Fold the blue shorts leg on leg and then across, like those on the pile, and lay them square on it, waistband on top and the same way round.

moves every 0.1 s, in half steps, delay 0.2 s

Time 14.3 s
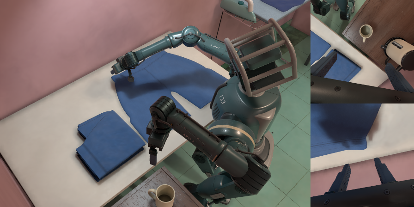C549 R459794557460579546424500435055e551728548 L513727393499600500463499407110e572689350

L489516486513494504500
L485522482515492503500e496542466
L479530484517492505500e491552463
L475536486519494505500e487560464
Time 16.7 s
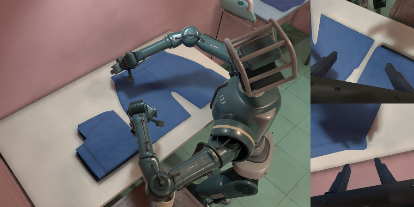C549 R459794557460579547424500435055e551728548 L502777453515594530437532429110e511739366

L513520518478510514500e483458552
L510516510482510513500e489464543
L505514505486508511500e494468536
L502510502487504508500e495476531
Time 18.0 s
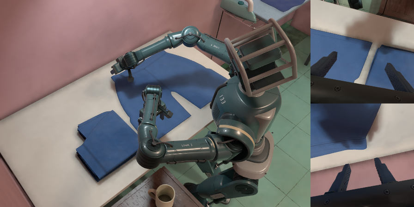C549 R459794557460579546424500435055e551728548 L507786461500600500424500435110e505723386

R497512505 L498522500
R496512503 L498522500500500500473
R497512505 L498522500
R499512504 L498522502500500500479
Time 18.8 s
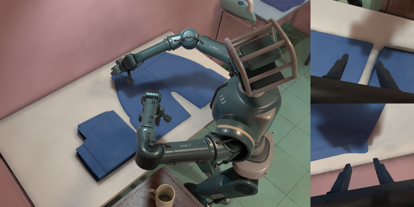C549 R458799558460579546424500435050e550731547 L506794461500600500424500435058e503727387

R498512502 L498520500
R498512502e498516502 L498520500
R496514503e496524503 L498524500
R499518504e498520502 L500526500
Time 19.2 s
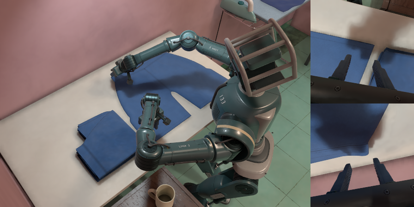C549 R458802559460579546424500435050e550733547 L506799461500600500424500435050e503729388

R498518502e496518499 L502528500
R498518502 L500528500
R498518502 L500526500e497508509
R498518502 L500526500e497508509
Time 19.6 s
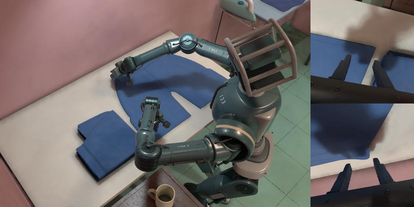C549 R457805560460579546424500435050e550737547 L506805461500600500424500435050e502732388

R498518502 L500526500e499510504
R498518502 L500526500
R498510500 L500514500
L500504500
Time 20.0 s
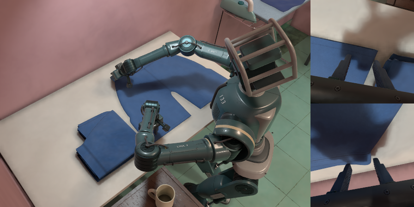C549 R457810560460579546424500435050e549740547 L506811461500600500424500435050e502734390

hold
hold
R500504500 L500502500
R502506500 L500506500
R504510499 L500510500
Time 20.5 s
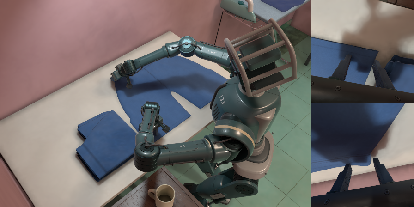C549 R457810560459579546424500435050e549742546 L506812461500600500424500435050e502735390

R504512499 L500512500
R502510498 L500510500
R502508498 L500510498
R502506498
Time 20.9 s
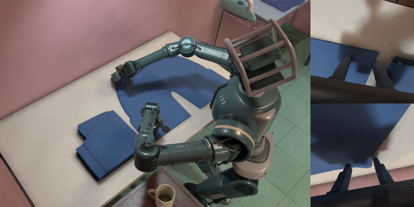C549 R457812560459579546424499435050e549742546 L506813461500600500424500435050e502736390

hold
hold
R500504500500500498496 L500508498498500500496
R500504500500500498491 L500506498498500500491
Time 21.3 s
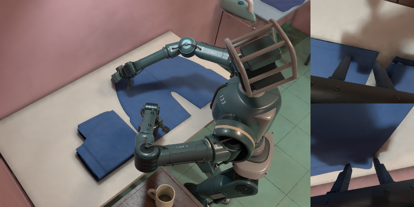C549 R458813560459578547424500435049e549743546 L506813461500600501424501435050e502736390

L500504498
hold
hold
R498504498498500500496 L500506498498500500496
hold
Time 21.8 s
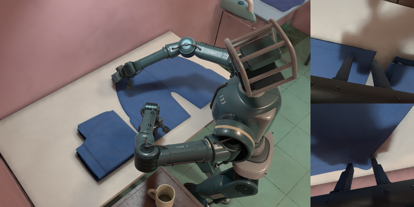C549 R458813560460579547424500435041e549743546 L506813461500600501424501435041e502736390

hold
R500504498500500500500
R500504498500500500496 L498504498498500500495
hold
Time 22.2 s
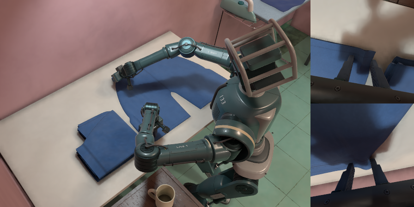C549 R458813560460579547424500435037e549743546 L506813461500600500424500435038e502736390

hold
hold
R498504500498500500495 L500506498498500500496
hold
R500504500
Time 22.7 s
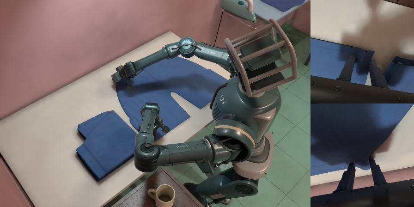C549 R458813560460579547424500435033e549743546 L506813461500600500424500435033e502736390

hold
hold
R498504500500500500496 L500506498500500500495
hold
hold
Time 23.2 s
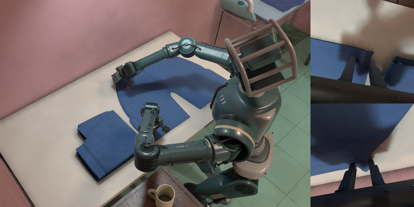C549 R458813560460579547424500435028e549743546 L506813461500600500424500435029e502736390

hold
R500504498500500500495 L498506498498500500496
hold
hold
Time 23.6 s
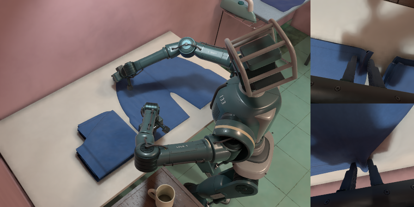C549 R458813560460578547424500435021e549743546 L506813462500600500424501435022e502736390

hold
R498504500498500498496 L500506498498500500495
hold
hold
hold
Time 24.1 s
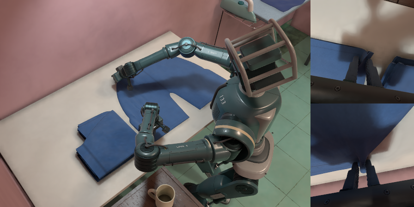C549 R458813560460579547424500435016e549743546 L506813462500600500424500435017e502736390

R500504500500500500495 L499506496500500500495
hold
hold
hold
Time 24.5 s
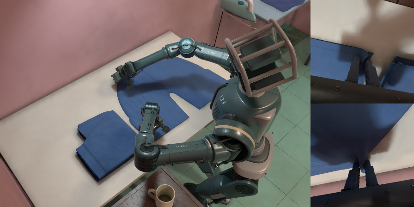C549 R458813560460579547424500435013e549743546 L506813461500600500424500435013e502736390

R498504500500500500494 L500506498498500500493
R498504500500500500494 L500506498498500500493
R500504500498500500495
R500504500498500500495
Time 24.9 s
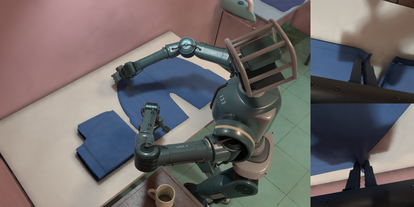C549 R458813560460578547424500435010e549743546 L506813461500600500424500435006e502736390

R498504500500500500495
hold
hold
hold
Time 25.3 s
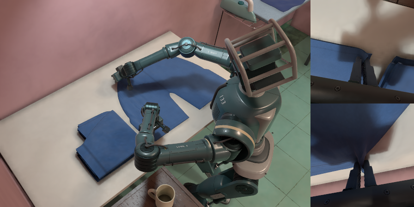C549 R458813560460578547424500435009e549743546 L506813461500600500424500435006e502736390

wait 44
R500502500 L500500498
R500500500 L500494500
R500496502 L500486500
R502492502 L502480502500500500490
R502490502 L503478504
R500490502 L503474504
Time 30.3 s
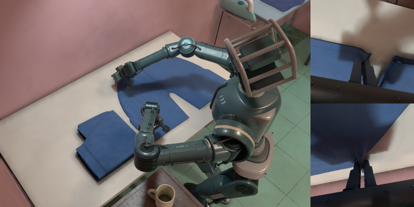C549 R458812560460579547424500435009e549742546 L506812461500600500424500435006e502736390

R500488502 L505470505
R503486504 L505468507
R505484503 L508464509e501476508
R505486503 L510460508
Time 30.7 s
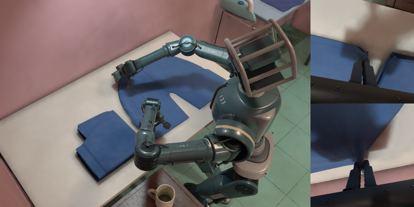C549 R458810560460579547424500435009e550740547 L506806462500600500424500435005e502733390

R503484504 L510456510
R503484504 L510456512
R505480505 L513450516
R507480505 L515446518
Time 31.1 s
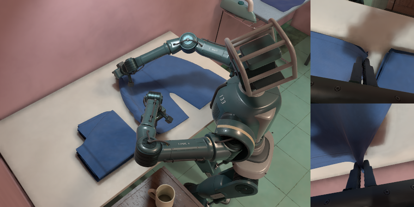C549 R459807561460579547424500435009e550738549 L508797464500600500424500435005e502728391

R505480505 L518444521
R505480505 L521442525e506462523
R507480505 L523444526e507464527
R507480507 L525444526
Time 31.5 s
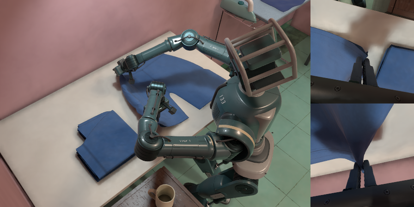C549 R460802562460579547424500435009e552735551 L512786468500600500424500435005e503723394

R507482507 L525450526
R505484507 L525454528
R505484505 L528456532
R507484505 L530460531
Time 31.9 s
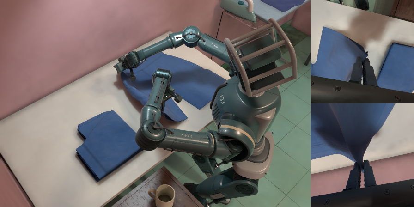C549 R462798563460579547424500435009e554732553 L517774474500600500424500435005e504716400

R507486507 L530464529
R505488505 L530468529
R505490505 L530470529
R505490505 L527474528e514476532
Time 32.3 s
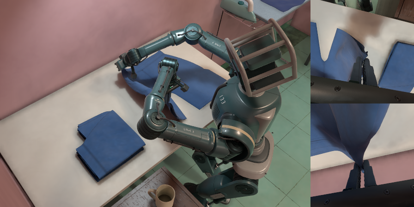C549 R463795564460579547424500435009e555729555 L524765480500600500424500435005e506711408

R505492505 L525476526
R505492503 L522480522
R505494503 L520484519
R502496502 L517488515
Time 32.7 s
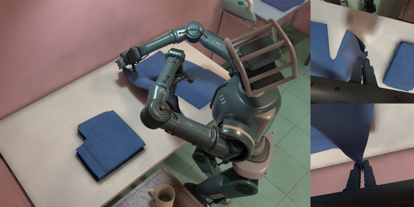C549 R464793565460579547424500435009e556728556 L530759487500600500424500435005e509706415

R502498502 L510492510
R500498500
hold
hold
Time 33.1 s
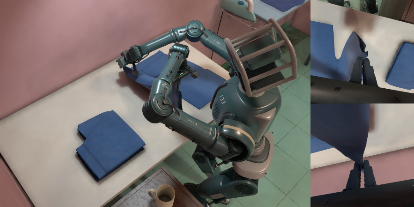C549 R465792566460579547424500435009e557727557 L533756490500600500424500435005e510704419

hold
hold
hold
hold
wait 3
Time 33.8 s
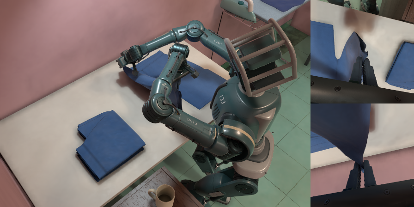C549 R465792566460579547424500435009e557727557 L533756490500600500424500435005e510704419

B499498500
B496493500
B493487500
B490482500
B487478499
B485473499
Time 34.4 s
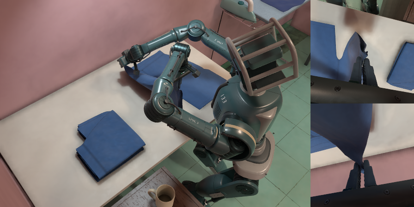C549 R467792568460579547424500435009e559727559 L535756492500600500424500435005e513705421

B483469500
B482466500
B481465499
B480465499
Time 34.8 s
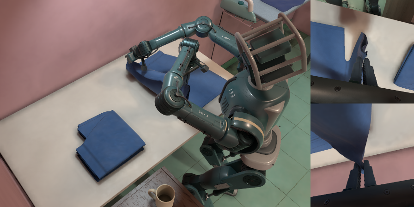C549 R477792576460579547424500435009e570727567 L546756500500600500424500436005e523704429

B480465500
B481466500
B482467500
B483470499
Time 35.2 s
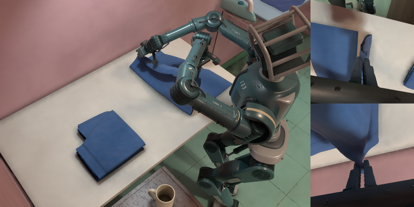C549 R491791588460579547424500435009e584727579 L560756512500600500423500436005e536704441

B485474499
B488479500
B491483500
B494488500
